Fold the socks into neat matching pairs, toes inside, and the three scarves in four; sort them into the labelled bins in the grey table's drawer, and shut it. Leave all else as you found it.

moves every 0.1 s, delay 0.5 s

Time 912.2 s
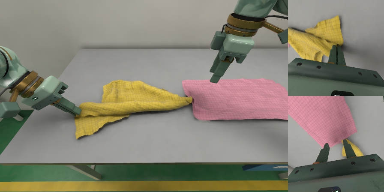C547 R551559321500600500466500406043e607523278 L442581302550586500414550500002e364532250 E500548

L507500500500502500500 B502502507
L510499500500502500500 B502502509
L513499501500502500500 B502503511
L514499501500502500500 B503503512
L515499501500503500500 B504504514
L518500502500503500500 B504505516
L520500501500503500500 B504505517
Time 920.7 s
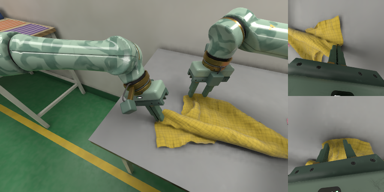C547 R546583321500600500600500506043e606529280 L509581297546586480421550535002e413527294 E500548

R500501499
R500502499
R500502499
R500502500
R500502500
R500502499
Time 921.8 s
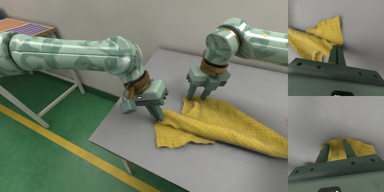C547 R546586321500600500600500506043e607530280 L509581297546586480421550535002e413527294 E500548

R499502499500500501495
hold
R500502500500500501490
hold
R499502499500500500505
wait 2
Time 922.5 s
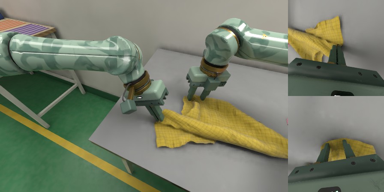C547 R546586321500600500600500506038e606530280 L509581297546586480421550535002e413528294 E500548

hold
R500502500499500501500
hold
R500502500500500501493
hold
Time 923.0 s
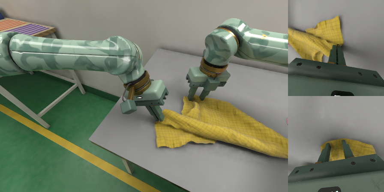C547 R546586321501600501600499506035e606530280 L509581297546586480421550535002e413527294 E500548

hold
hold
R499502499500500500497
hold
R499502499
hold
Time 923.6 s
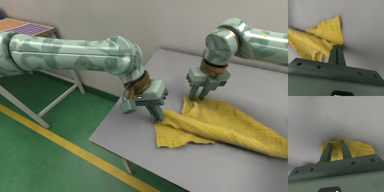C547 R546586321500600500600500506028e606530280 L509581297546586480421550535002e413527294 E500548

R499502499500500501494
hold
hold
hold
R499502499499500501495
hold
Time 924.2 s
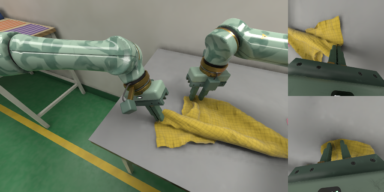C547 R546586321501600500600499506021e606530280 L509581297546586480421550535002e413527294 E500548

hold
hold
R499503499500500501495
hold
R500502499
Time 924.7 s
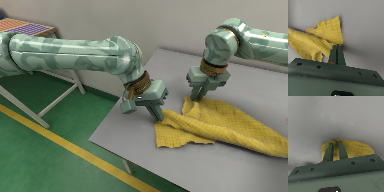C547 R546586321500600500600500505016e606530280 L509581297546586480421550535002e413527294 E500548

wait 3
R499502499500500500494
R499502499500500500494
R499502499499500500495
hold
hold
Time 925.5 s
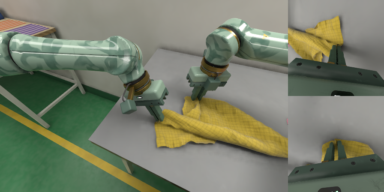C547 R546586321500600500600500505011e607530280 L509581297546586480421550535002e413527294 E500548

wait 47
R500495500
R500491500
R500487500
R501484500
R501482501
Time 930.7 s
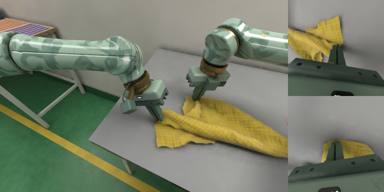C547 R546586321500600500600500505002e606530280 L509581297546586480421550535002e413527294 E500548

R501482502
R501483503501502500500
R501484504502505500500
R501484507503508499500
R501484510504510499500
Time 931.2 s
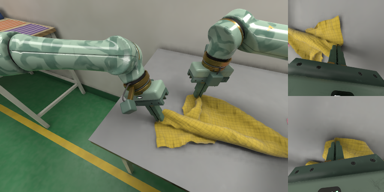C547 R546580322500600500600500505002e606526280 L509581297546586480421550535002e413527294 E500548

R501484512504511499500
R501485515504511499500
R501486517504510499500
R501487518504510500500
R501489519504510500500
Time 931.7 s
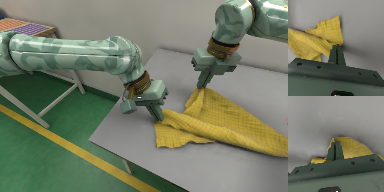C547 R547571325501600503600499496002e605522280 L509581297546586480421550535002e413527294 E500548

R501490520504509499500
R501492519503508499500
R501493518503508499500
R501494516503507499500
R500495514503505500500
